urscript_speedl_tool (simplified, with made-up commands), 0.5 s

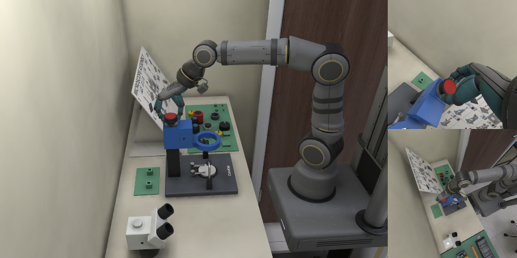R -78 533 843, 1 100 0, -100 1 2, 31, tips 12 18 104, 20 61 105, 5 61 105. Base. Camera 1597, -1 57 82, 100 2 0

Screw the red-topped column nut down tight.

speedl(in_tool([0.000, -0.001, -0.001, -0.01, 0.00, 1.96]), a=5)
rq_move(205)
set_thumb([0.000, -0.002, 0.001])
set_index([0.000, 0.000, 0.000])
set_middle([0.000, 0.002, 0.002])
set_base([0.000, 0.000, 0.000])
